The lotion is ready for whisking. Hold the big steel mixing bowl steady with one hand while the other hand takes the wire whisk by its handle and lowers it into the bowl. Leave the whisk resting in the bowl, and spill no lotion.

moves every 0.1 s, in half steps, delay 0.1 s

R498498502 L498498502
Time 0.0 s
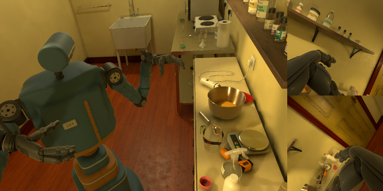C536 R419619366575519563555535424096t517487622i529606624m506607625r482607621e328667352 L520635492520531407407534491096t517513622i529394624m506393625r482393621e467703523

hold
Lr501511502
Lr504542495
Lr505563468
Lr504553450
Lr501526455
hold
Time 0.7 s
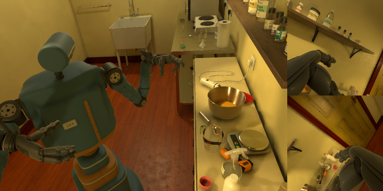C536 R419619366575520563555535424096t517487622i529606624m506607625r482607621e328667352 L520635492520531407406534491096t517513622i529394624m506393625r487459584e467703523

Lr500502492
Lr500500495
L516506495504500500500t500494502i499506501m500506500
L545520488512502499500t500489502i499511501m500512500
R498498500 L568532478518502498500t500488502i499511501m500512500
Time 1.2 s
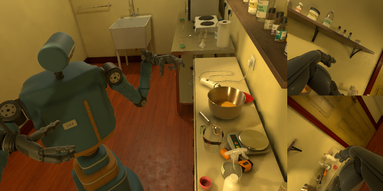C536 R419619366575520563555535424096t517487622i529606624m506607625r482607621e328667352 L523636491520534408407535493096t517511623i529398624m506396625r487460567e467703524

L577542467522498498500t500488500i499512500m500512500
L574548455526496498500t500490500i499512500m500512500
L568552448528494497500t500491500i499511500m500512500
L561554440530490497500t500490500i500504500m500510500
L552554435532488495500t500497500i500505500m500505500
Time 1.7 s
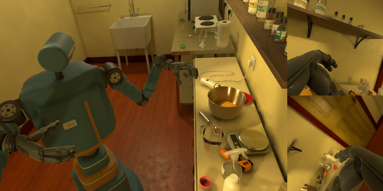C536 R419619366575520563555535424096t517487622i529606624m506607625r482607621e328667352 L543650480522553418407537499061t517493624i527416625m506416625r487460567e471701523

L542552430533486491500t500498500m500503500
L532552429533486491500t500498500
L518550428531484491500e507508469
L508548431531484491500t500497500e505510463
L498546432533486489500i500502500m500502500r500500499
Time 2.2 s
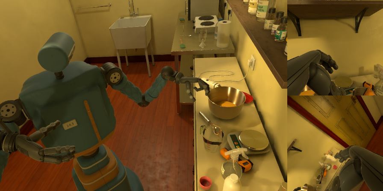C536 R419619366575520563555535424096t517487622i529606624m506607625r482607621e328667352 L553665463534572439409542500052t517489624i527420625m506420625r487460567e473701519

L492544434533486489500t500491499i500506499m500505499r500500498
L484544437531484489500t500499500i500500499m500499500r500499500
L478544440531484489500i500498500m500498500
L474544440531484489500r500500501
L473542442531484487500t500502500
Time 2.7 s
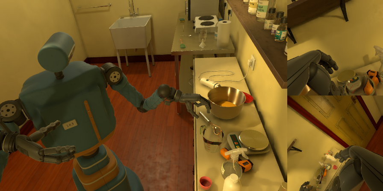C536 R419619366575520563555535424096t517487622i529606624m506607625r482607621e328667352 L551678446548582469414551502047t517485624i526422624m506421624r487459566e473704509

L471538448529486487500
L474534454525488490500
L481524470517492492500
L491508489
hold
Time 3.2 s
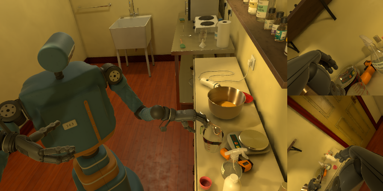C536 R419619366575519563555535424096t517487622i529606624m506607625r482607621e328667352 L544689433559581496419559505050t517486624i527420625m506420624r487460567e469707497

hold
hold
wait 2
L498496504
hold
hold
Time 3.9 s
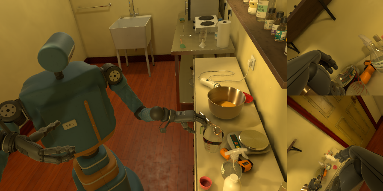C536 R419619366575520563555535424096t517487622i529606624m506607625r482607621e328667352 L544689433559581496419559505050t517486624i527420625m506420624r487460567e469707497

L500498502t500499500
L508508501t500495500i500505500m500505500e508496503
L518520500
L522534498t500495500i500505500m500505500
L520542498500500500500t500496500i500505500m500505500
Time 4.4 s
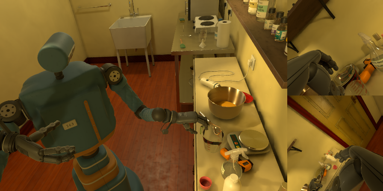C536 R419619366575519563555535424096t517487622i529606624m506607625r482607621e328667352 L547692433559581496419559505042t517483624i526424625m506424624r487460567e469707498

L512542501t500496500i500505500m500505500
L508538501t500496500i500505500m500505500
L504530500t500495500i500505500m500505500
L500522502t500495500i500505500m500505500
L498510502t500495500i500505500m500505500
